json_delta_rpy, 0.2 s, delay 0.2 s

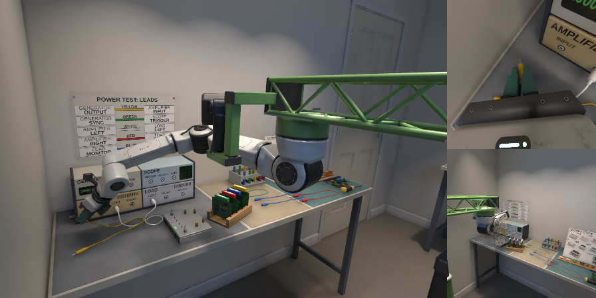R 824 520 77, 46 45 -76, 70 -72 0, 11. Base. Camera -114 539 548, 82 -53 -24, -54 -84 4

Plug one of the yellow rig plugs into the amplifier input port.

{"arm": {"position": {"x": 8.5, "y": -10.0, "z": -5.9}, "rotation": {"roll": -0.1, "pitch": 0.1, "yaw": -13.2}, "grip": 0.00}}
